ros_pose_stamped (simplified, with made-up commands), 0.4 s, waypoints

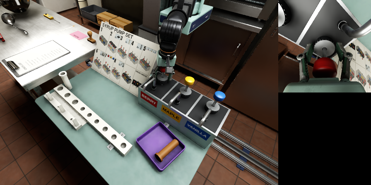R 250 -563 156, -1 0 -100, -75 -66 0, 61. Base. Camera 497 -1040 634, -42 52 -75, 76 65 2
pose: {position: {x: 0.2502, y: -0.5631, z: 0.1563}, orientation: {x: 0.910, y: -0.414, z: -0.002, w: 0.001}}
gripper: {position: 0.0612}
base: {forward: 0.0000, left: 0.0000, turn_left: 0.000}

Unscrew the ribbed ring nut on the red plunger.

pose: {position: {x: 0.2501, y: -0.5631, z: 0.1563}, orientation: {x: 0.930, y: -0.368, z: -0.002, w: 0.001}}
gripper: {position: 0.0403}
